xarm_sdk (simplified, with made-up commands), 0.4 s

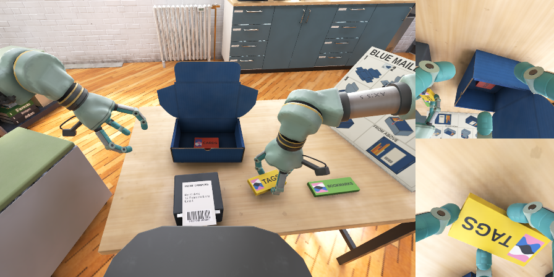R 411 -190 821, 0 0 -100, -35 94 0, 55, tips 0 -36 146, 30 17 146, -31 17 146. L 491 216 920, 15 -51 -85, 64 70 -31, 68, tips 0 42 147, 37 -21 147, -36 -21 146. Base. Head 0 44. Camera 108 1 1282, 71 0 -70, 0 -100 0
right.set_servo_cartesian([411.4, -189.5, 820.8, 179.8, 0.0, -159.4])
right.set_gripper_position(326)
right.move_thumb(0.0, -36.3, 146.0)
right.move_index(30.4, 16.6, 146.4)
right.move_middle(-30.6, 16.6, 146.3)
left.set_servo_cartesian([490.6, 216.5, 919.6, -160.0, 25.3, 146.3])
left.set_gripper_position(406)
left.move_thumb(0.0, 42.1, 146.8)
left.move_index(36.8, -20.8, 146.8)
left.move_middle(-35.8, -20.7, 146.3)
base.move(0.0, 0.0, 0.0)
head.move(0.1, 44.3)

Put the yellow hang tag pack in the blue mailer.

right.set_servo_cartesian([411.4, -189.1, 853.8, 179.8, 0.0, -159.4])
right.set_gripper_position(236)
right.move_thumb(0.0, -29.8, 144.3)
right.move_index(18.6, 10.9, 143.2)
right.move_middle(-18.8, 10.9, 143.1)
left.set_servo_cartesian([490.3, 216.7, 919.5, -160.1, 25.3, 146.3])
left.set_gripper_position(405)
left.move_thumb(0.0, 41.9, 146.8)
left.move_index(36.9, -20.8, 146.2)
left.move_middle(-35.7, -20.4, 146.2)
base.move(0.0, 0.1, 0.0)
head.move(-0.1, 44.2)
